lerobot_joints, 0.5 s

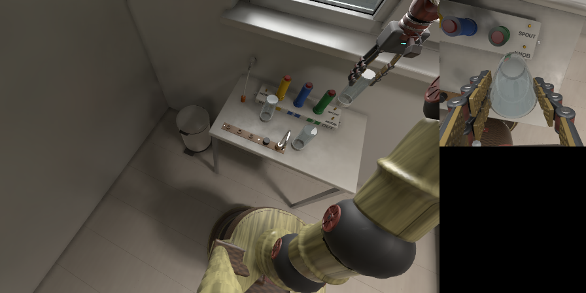R joints 11 18 14 70 0 79 -18, 658 -123 1021, -1 -1 -100, 13 -99 1, 56. Torso joints 31. Base. Camera 35 209 1500, 41 13 -90, 31 -95 0
{"j1.pos": 10.9, "j2.pos": 18.2, "j3.pos": 13.5, "j4.pos": 69.6, "j5.pos": -0.4, "j6.pos": 78.8, "j7.pos": -18.1, "grip.pos": 43, "t1.pos": 30.7, "forward.pos": 0.0, "left.pos": 0.0, "turn_left.pos": 0.0}

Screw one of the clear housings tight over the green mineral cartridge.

{"j1.pos": 7.2, "j2.pos": 26.4, "j3.pos": 10.2, "j4.pos": 59.8, "j5.pos": -0.2, "j6.pos": 83.3, "j7.pos": -14.4, "grip.pos": 38, "t1.pos": 30.7, "forward.pos": 0.0, "left.pos": 0.0, "turn_left.pos": 0.0}
